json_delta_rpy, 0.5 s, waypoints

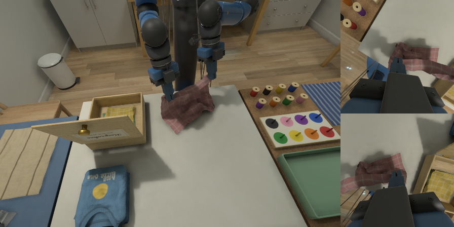R 430 -173 165, 28 12 -95, 42 -91 0, 2. L 343 15 165, 28 13 -95, 42 -91 0, 2. Base. Camera 826 -204 609, -58 4 -81, 13 99 -4

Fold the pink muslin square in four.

{"right": {"position": {"x": -28.5, "y": -12.9, "z": -38.5}, "rotation": {"roll": -1.6, "pitch": 3.3, "yaw": 0.0}, "grip": 0.05}, "left": {"position": {"x": -29.1, "y": -12.8, "z": -38.6}, "rotation": {"roll": -1.4, "pitch": 3.2, "yaw": 0.0}, "grip": 0.03}, "base": {"forward": 0.1, "left": -0.1, "turn_left": 0.0}}
